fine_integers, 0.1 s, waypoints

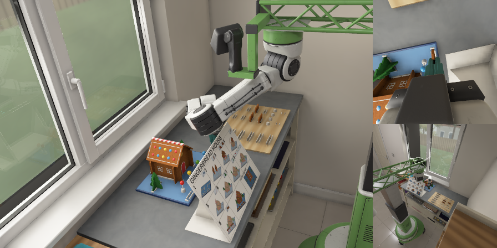R 635 14 105, -5 0 -100, -100 -1 5, 4. Base. Camera 37 1234 1052, 45 -73 -52, -88 -46 -11
63471,1388,10494,22046,-21903,-511,443,0,0,0

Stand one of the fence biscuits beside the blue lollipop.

63836,3625,6206,22073,-21921,-511,45,-51,-5,-2
